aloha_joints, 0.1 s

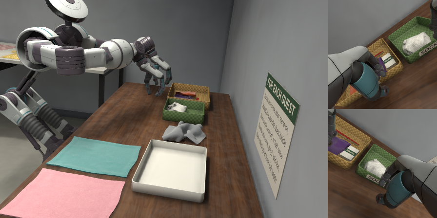R joints 132 47 -92 120 59 -80 76, 728 -108 917, 0 0 -100, 100 0 0, 24, tips 21 36 153, 30 80 154, 6 80 155. L joints 111 44 -66 120 52 -94 67, 729 106 920, 0 -1 -100, -100 0 0, 26, tips 21 -33 153, 29 -80 154, 6 -80 154. Torso joints 287. Base. Camera 1027 -1728 1402, -13 93 -33, 98 17 9
[1.937, 0.773, -1.150, 2.089, 0.915, -1.632, 1.162, 0.22, 0.021, -0.033, 0.153, 0.029, -0.080, 0.154, 0.006, -0.080, 0.154, 2.310, 0.825, -1.603, 2.095, 1.036, -1.397, 1.325, 0.20, 0.021, 0.036, 0.153, 0.030, 0.080, 0.154, 0.006, 0.080, 0.155, 0.287, 0.000, 0.000, 0.000]

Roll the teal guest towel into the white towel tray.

[1.938, 0.772, -1.149, 2.088, 0.917, -1.633, 1.161, 0.19, 0.021, -0.037, 0.153, 0.029, -0.079, 0.154, 0.006, -0.079, 0.154, 2.310, 0.826, -1.603, 2.095, 1.037, -1.396, 1.323, 0.20, 0.021, 0.035, 0.153, 0.030, 0.080, 0.154, 0.006, 0.080, 0.155, 0.287, 0.000, 0.000, 0.000]
